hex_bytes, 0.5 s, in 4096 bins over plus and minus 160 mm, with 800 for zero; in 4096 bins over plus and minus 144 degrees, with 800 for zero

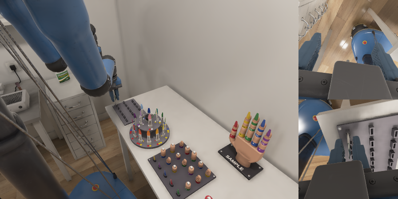R -230 568 825, 0 100 0, 87 0 49, 18. L -370 461 1068, 0 100 0, 76 0 -65, 94. Base. Camera 634, -3 58 81, 100 5 0

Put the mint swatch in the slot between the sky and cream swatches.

7FA7F882A800800800FF5800800800800800800000800800800
